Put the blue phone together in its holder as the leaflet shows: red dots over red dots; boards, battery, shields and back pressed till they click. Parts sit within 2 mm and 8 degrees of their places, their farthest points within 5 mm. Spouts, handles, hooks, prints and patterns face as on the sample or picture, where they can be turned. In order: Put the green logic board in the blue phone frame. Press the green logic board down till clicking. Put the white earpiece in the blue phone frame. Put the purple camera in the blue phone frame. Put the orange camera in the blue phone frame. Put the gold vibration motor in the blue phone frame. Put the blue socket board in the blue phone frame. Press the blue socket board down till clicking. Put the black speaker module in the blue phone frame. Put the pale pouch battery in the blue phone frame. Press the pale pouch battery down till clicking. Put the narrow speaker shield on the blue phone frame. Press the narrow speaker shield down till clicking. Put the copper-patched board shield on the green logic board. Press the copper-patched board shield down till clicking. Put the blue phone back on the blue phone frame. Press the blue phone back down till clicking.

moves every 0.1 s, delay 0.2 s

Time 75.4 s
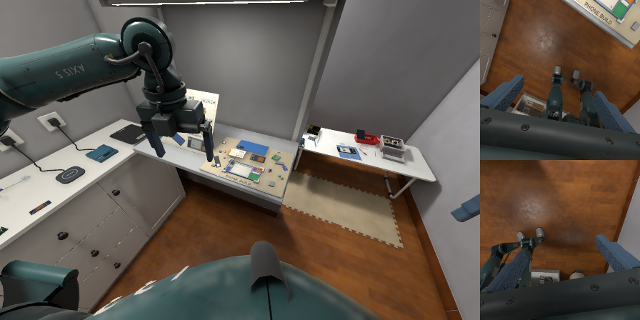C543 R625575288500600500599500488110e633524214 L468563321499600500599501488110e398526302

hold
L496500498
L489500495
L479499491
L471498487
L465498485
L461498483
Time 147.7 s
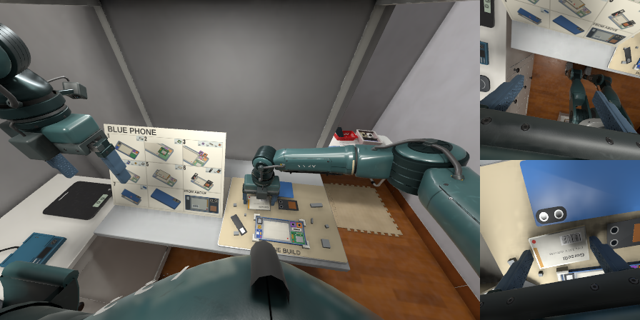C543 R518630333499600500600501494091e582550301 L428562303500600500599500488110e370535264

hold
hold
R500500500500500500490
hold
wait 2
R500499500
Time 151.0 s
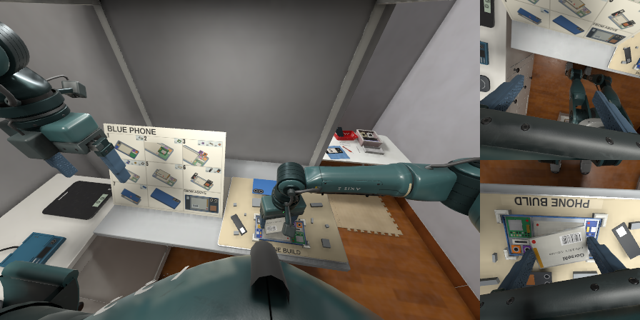C543 R530624310500600500400500493084e600553291 L428561303500600500599500488110e370534264

R501511498500507500500
R500512500
R500510500
R500505500
R500502500
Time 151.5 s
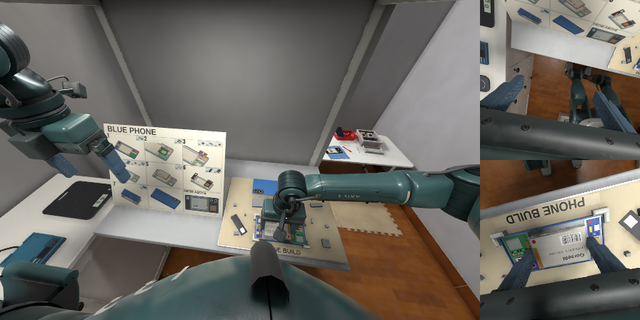C543 R531629308500600500401500513084e601556290 L428562303500600500599500488110e370534264

hold
hold
hold
R500500500500500500510
hold
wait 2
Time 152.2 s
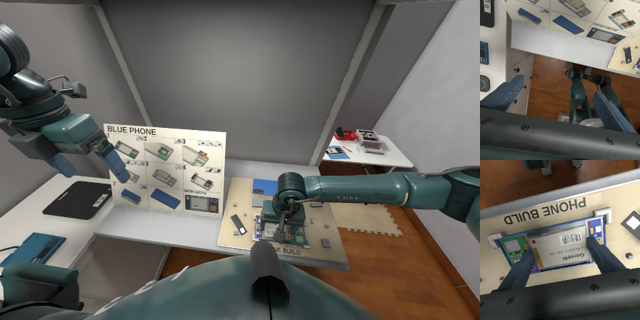C543 R531630308500600500401500513084e601557290 L428562303500600500599500488110e370534264

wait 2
R500498500
R500496500500500500493
hold
R500499500
hold
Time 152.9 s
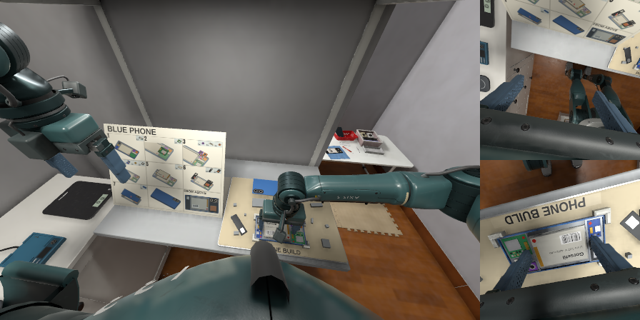C543 R531630308500600500401500513093e601556290 L428562303500600500599500488110e370534264

R500500500500500500471
hold
hold
hold
hold
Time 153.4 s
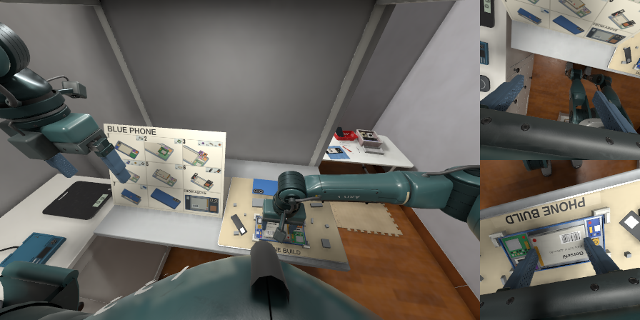C543 R531629308500600500401500513069e601556290 L428562303500600500599500488110e370534264

R500502500
R500504500
R500505500
R500505500
R500507500500501500500
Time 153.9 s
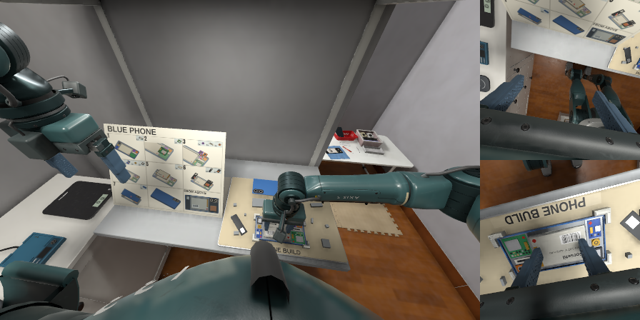C543 R531630308500600500401500513058e601557290 L428562303500600500599500488110e370534264

R500508500
hold
hold
R500501500
R500495500
R500490500
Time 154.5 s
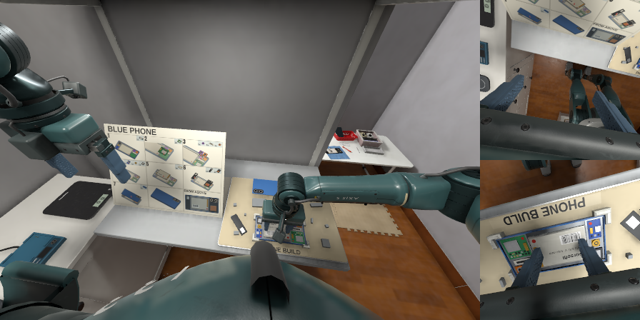C543 R531631308500600500401500513057e601557290 L428562303500600500599500488110e370535265

R499487500500499500472
R493488501501495500500
R485490502502490501500
R476492503502485501500
R469493504503480501500
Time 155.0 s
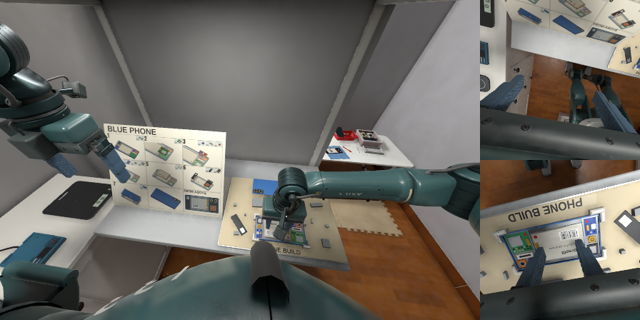C543 R529626308500600501401500511044e601555291 L428562303500600500599500488110e370534265

R463496505504476501500
R460499506505474501500
R462503505505475501500e467497514
R466505505505478501500e470498511
R474508504504483500500
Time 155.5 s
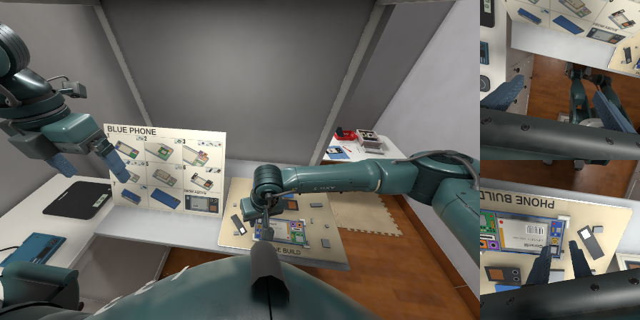C543 R512623310497600506404499473030e587554298 L428562303500600500599500488110e370534264

R481509502502487500500
R490508501501493500500
R496505501
hold
R500501500
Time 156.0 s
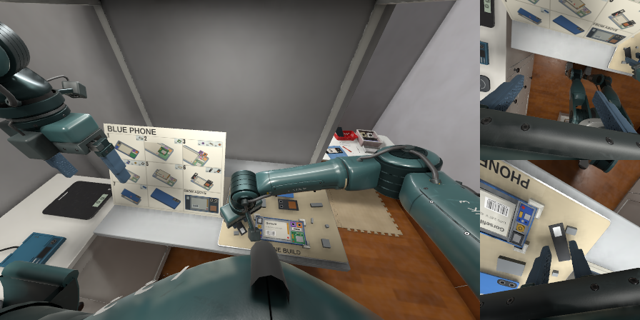C543 R500627312494599510416501446030e576555302 L428562303500600500599500488110e371534264

hold
hold
R500505501
R500510501500500501500
R500510501
R500506501
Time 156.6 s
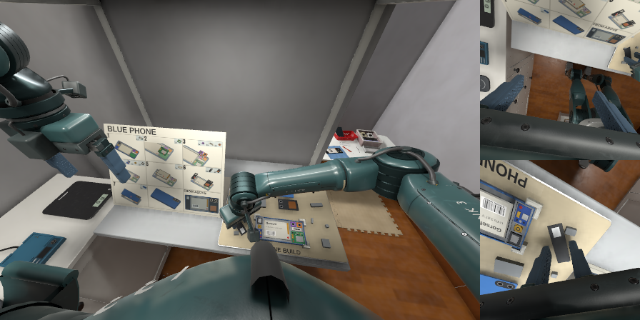C543 R500628312494599511416501446030e575556302 L428562303500600500599500488110e370534265

hold
hold
R500500500
hold
R500500500500500500492
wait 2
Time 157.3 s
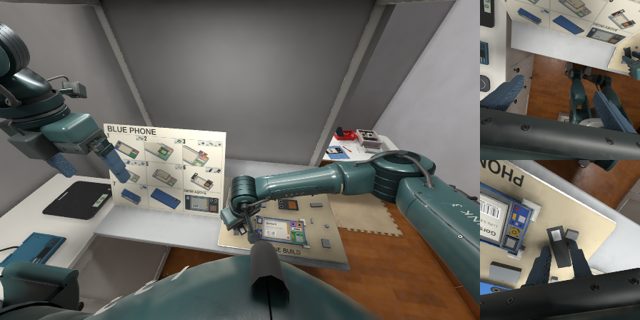C543 R500631313493599511416500446030e575557301 L428562303500600500599500488110e370534264

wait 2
R500497500
R501492499
R501488499
R501486498500499500500
R503489499500493499500
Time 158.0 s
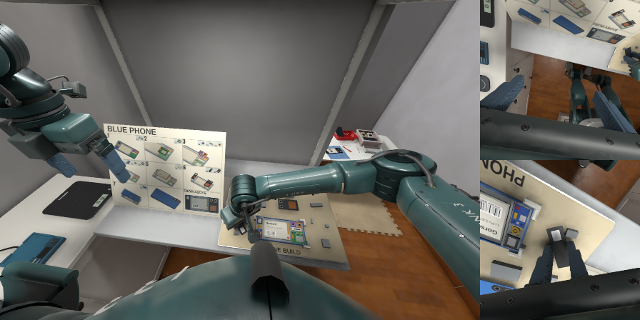C543 R500630313493599511416500446023e576556301 L428562303500600500599500488110e370534264

R504493499500485498500
R506497499500475497500
R507497499501468496500
R509498499501462495500
R511498499500458495500
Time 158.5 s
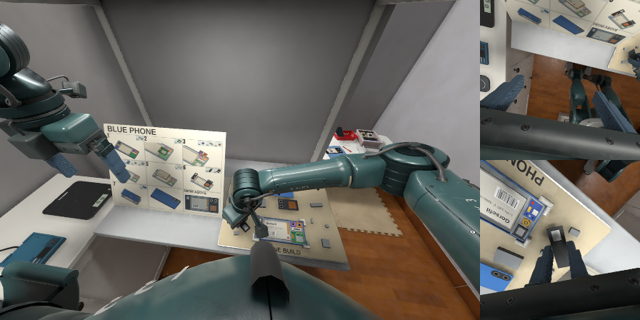C543 R501625312494599510429502430023e577552302 L428562303500600500599500488110e370534264

R511498499500456495500
R511499498500455496500
R510500499499455496500
R511500499499456496500
R511500499499456497500e506489499
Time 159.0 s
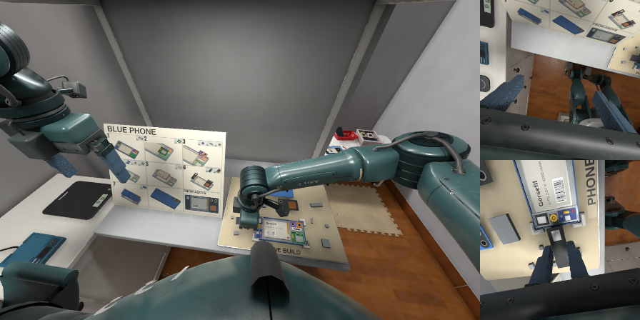C543 R507624311496600507498507400023e580547302 L428562303500600500599500488110e370534264

R511501498499455497500e506489499
R510502499499455497500
R510502499499456498500
R510502499499460498500
R509502499499464498500
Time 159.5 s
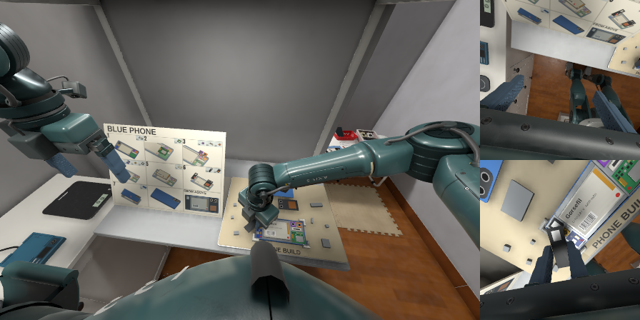C543 R512624311498600503572504431023e583542301 L428562303500600500599500488110e370534265

R506503499499471499500
R504505499499479500500
R503508499499489500500
R501511500
R500510500
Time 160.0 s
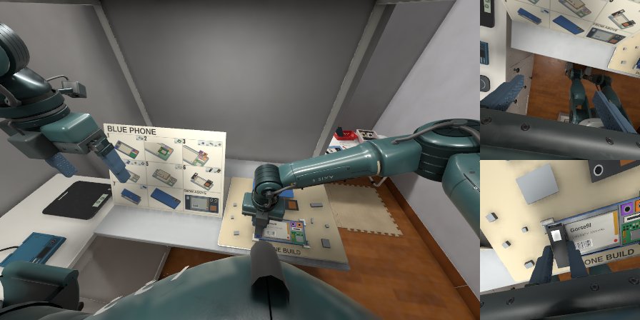C543 R516626310499600501599501484023e585541301 L428561303500600500599500488110e371534265

R500507500
R500504500
hold
hold
hold
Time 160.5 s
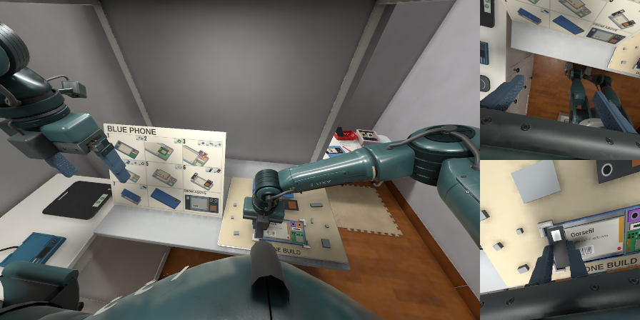C543 R517630310499600500599501486023e585543301 L428561303500600500599500488110e370534265

R500500500500499500509
hold
hold
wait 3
R500498500
R500496500500500500493
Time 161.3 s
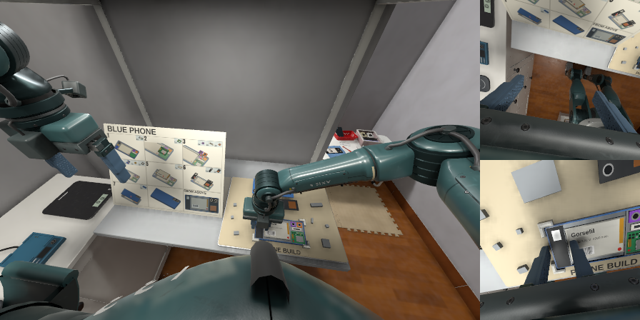C543 R517630310499600500599501487032e585543301 L428561303500600500599500488110e370534265

hold
hold
hold
R500500500500500500475
hold
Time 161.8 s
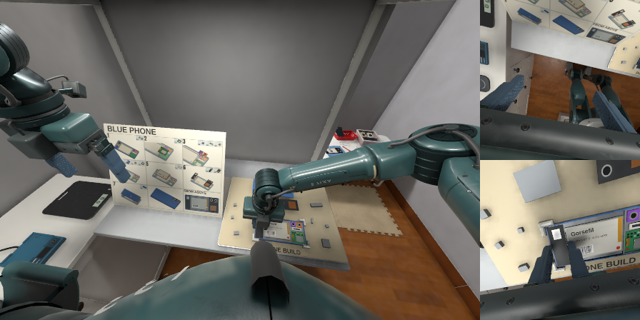C543 R517629310499600500599501487025e585543301 L428561303500600500599500488110e370534265

hold
hold
R500501501
R500503501
R500505500
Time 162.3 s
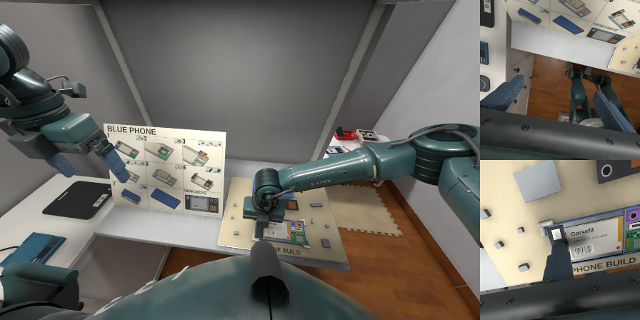C543 R517629310499600500599501487000e585543301 L428561303500600500599500488110e371534265

R500506499
R500507500
R500509499
R500511499
hold
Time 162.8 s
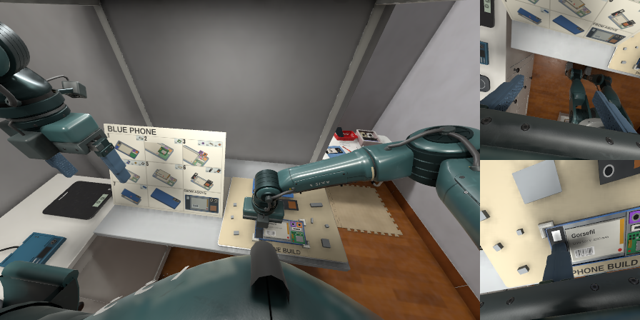C543 R517630311499600501599501487000e585544301 L428561303500600500599500488110e370534265

hold
R500503499
R500495499
R500490499
R501487501500500500540
R507488505500500500540
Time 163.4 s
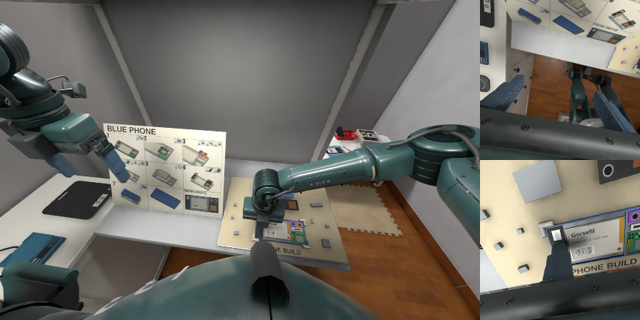C543 R517629310499600500599501487000e585543300 L428561303500600500599500488110e371534264

R513489510500500500540
R522491515500500500540e516490494
R528493520500499500540e519490491
R534496524500498500540
R537499526500498500540
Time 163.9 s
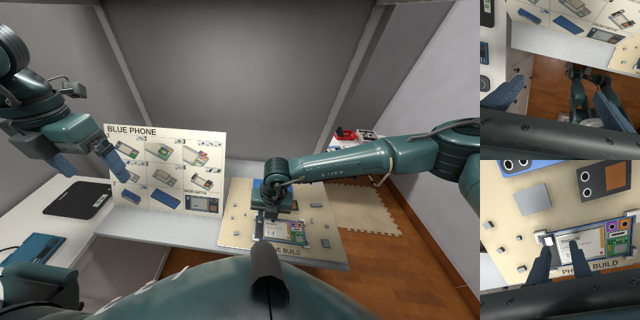C543 R524624315499600500599501487035e590539299 L428562303500600500599500488110e370535264

R535502526
R531506522
R525509517500499499500
R518511513
R509509507
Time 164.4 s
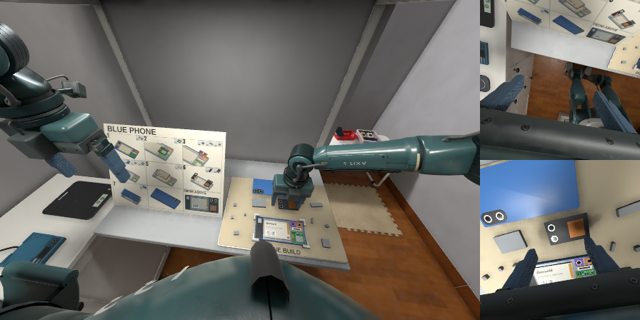C543 R542624328499600500599501490079e600538293 L428561303500600500599500488110e370534264

R503507502
hold
hold
R499500500
hold
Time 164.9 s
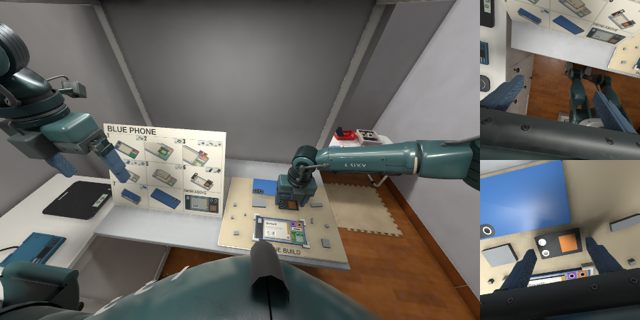C543 R545628330500600500600500490079e601540292 L428561303500600500599500488110e370534265

hold
R500504500
R500507500
R500507500
R500504500
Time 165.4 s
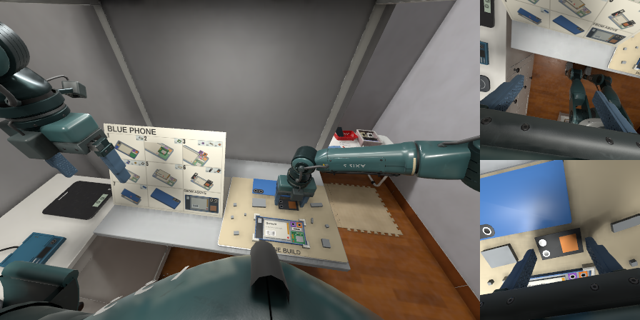C543 R545629330500600500600500490079e601541293 L428561303500600500599500488110e371534265

hold
hold
hold
R500500500500500501490
hold
R500500500500500500500
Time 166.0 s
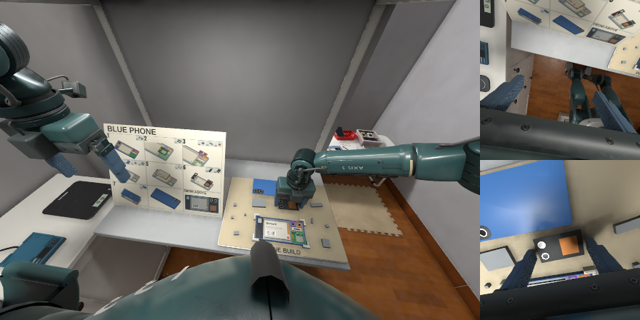C543 R545630330500600500600500490078e601542293 L428561303500600500599500488110e371534264

hold
R500498500
R500495500
R500492500
R500489500
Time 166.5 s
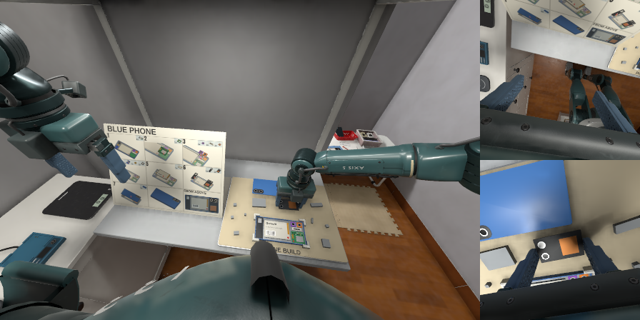C543 R545630330499600500600501491071e601542292 L428561303500600500599500488110e370534264

R500489498500504500500
R500491495500510500500
R501493491500518500500
R501495487500525500500e507494495
R501497483500532500500e507495495
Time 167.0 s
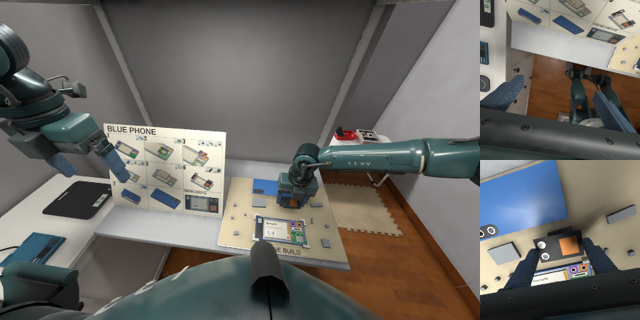C543 R545624329499600501598501480071e602539292 L428561303500600500599500488110e370534264

R501497480500537500500e508496494
R501498480500539500500e509499493
R501499480500540500500e509500493
R501501479499540500500e509502493
R502501479499540500500e507502494
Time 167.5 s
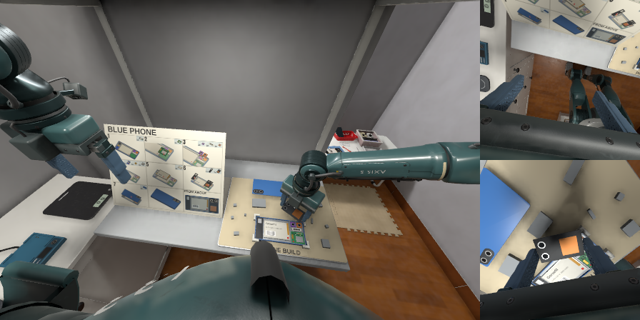C543 R545623319499600501567501426071e606537289 L428562303500600500599500488110e370534264

R501503480500539500500
R501504482500536500500
R501505485500529500500
R501505489500522500500
R500508493500514500500
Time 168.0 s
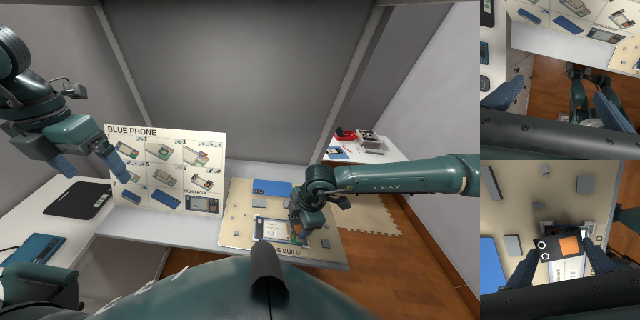C543 R546625309500600500504500400071e610539285 L428562303500600500599500488110e370535264

R500512496
R500512499
R500509500500500500500
R500505500
hold
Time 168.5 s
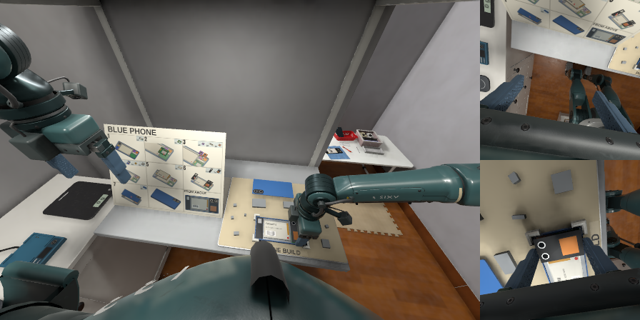C543 R546630306500600501487501401071e611543284 L428562303500600500599500488110e370535264

hold
hold
R500500500500500500509
hold
hold
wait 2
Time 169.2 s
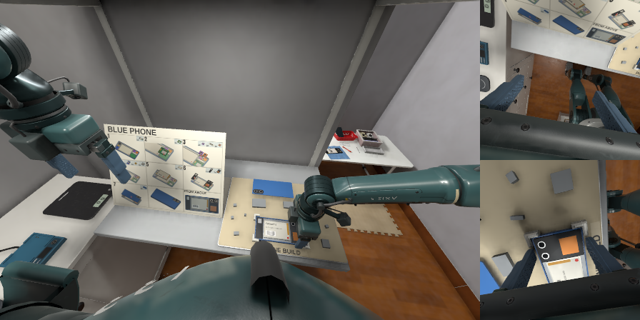C543 R546631306500600501487501401080e611544285 L428562303500600500599500488110e370535264

hold
R500498500
R500497500500500500493
hold
R500499500
hold
R500500500500500500472
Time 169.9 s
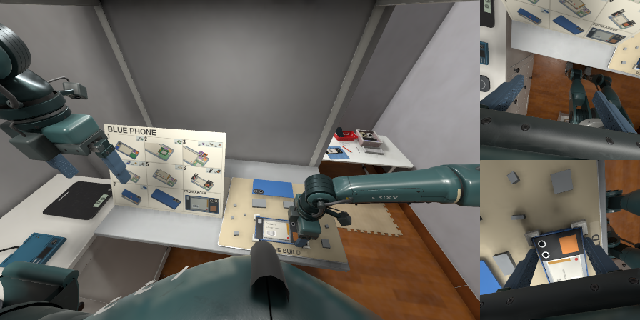C543 R546630306500600501487501401073e611544284 L428562303500600500599500488110e370535264

R501500500
R503500500
hold
hold
R500502500
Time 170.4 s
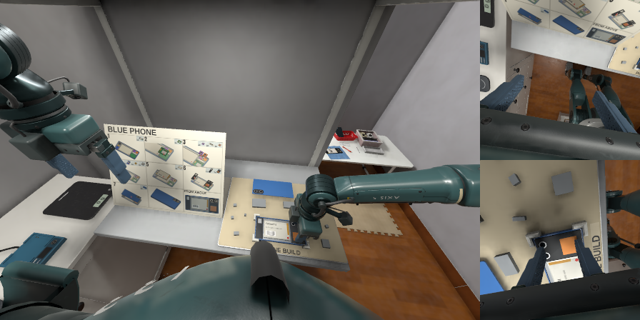C543 R547630306500600501487501401045e611543284 L428562303500600500599500488110e370535264

R500505500
R500506500
R500507500
R500509500
R500511500e498504502
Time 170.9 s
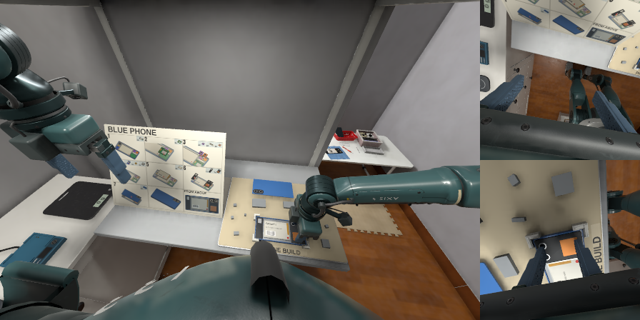C543 R547631307500600501487501401045e612544284 L428562303500600500599500488110e370535265

Re498503502
hold
hold
R500510500
R500509500
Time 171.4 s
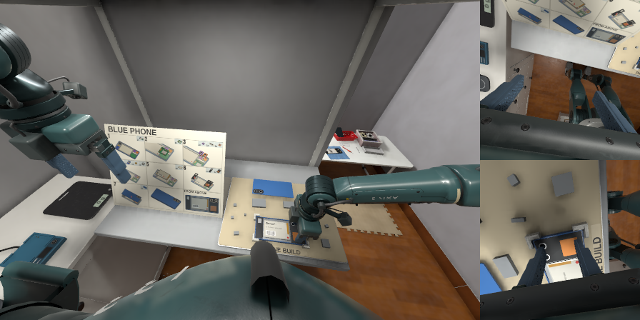C543 R547631307500600501487501401045e611543285 L428562303500600500599500488110e371535265

R500503500
R500495500
R500491500
R499488500500502500538
R499489503500508500500
R498490508500515500500
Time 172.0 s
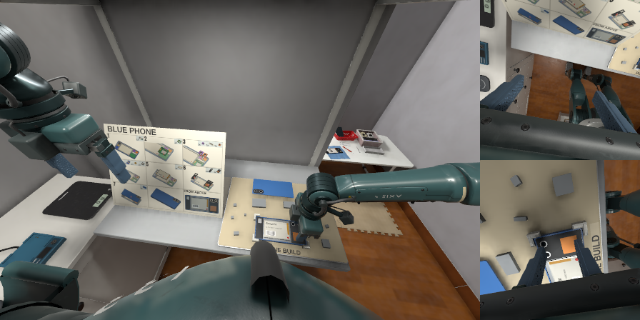C543 R547628306500600500487500401047e612542284 L428562303500600500599500488110e370535264

R496492513500525500500
R495493516500533500500e494498506
R494494519500539500500e493498507
R493495521500543500500e491501508
R493496522500544500500e489503509
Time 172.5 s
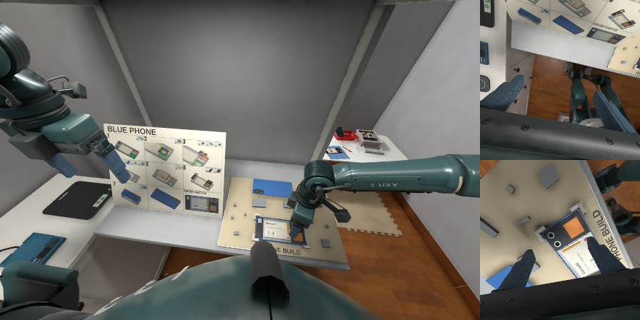C543 R545623312500600500447500415083e610541285 L428562303500600500599500488110e370534264

R494497522500544500500e490503508
R493498522501545500500e488503509
R493499521501545500500e489503508
R493499522500545500500e489502508
R493500522500545500500
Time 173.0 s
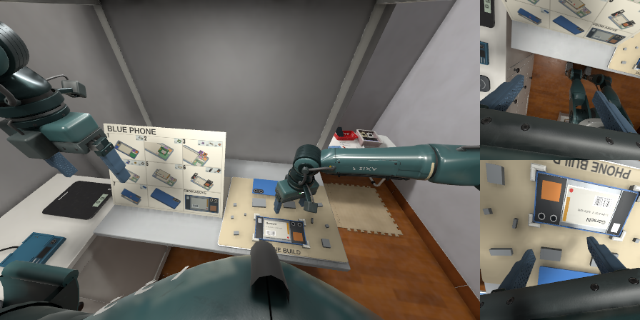C543 R542621324500600500402500481083e605542290 L428561303500600500599500488110e370535265

R493501522500545500500
R493501522500545500500
R494502522500545500500
R494503521500545500500
R493504521500545500500
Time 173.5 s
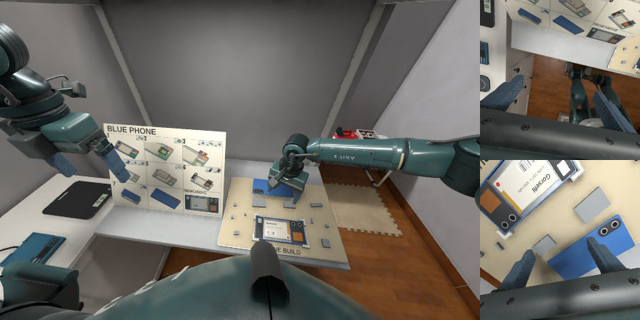C543 R538621336499600500420500560083e598544294 L428561303500600500599500488110e370534265

R493505522501544500500
R494506521501541500500
R495507518500537500500
R496507514500529500500
R497508510500520500500e489502504
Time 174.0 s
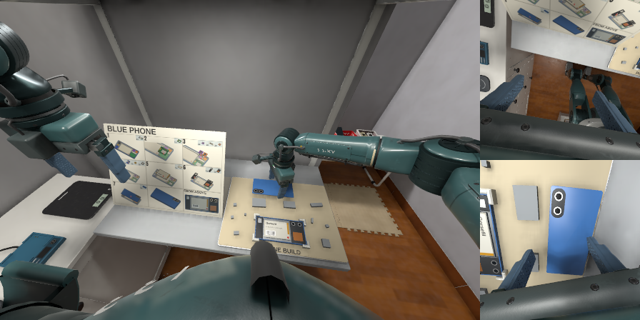C543 R535624347499600500487500599083e589548298 L428561303500600500599500488110e371534265

R498508505500511500500
R499506501
R500504500
hold
hold
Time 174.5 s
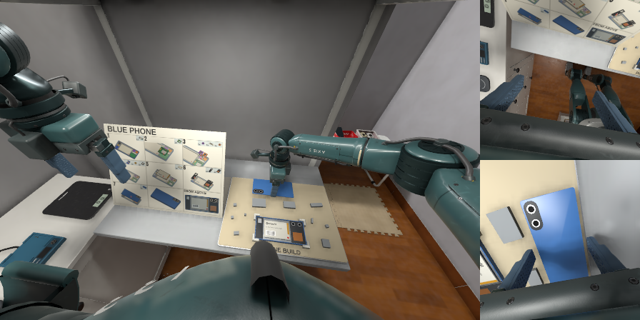C543 R533628350499600500514500599083e584550300 L428562303500600500599500488110e370534264

hold
R500503500
R500506500
R500507499
R500504500
R500502500
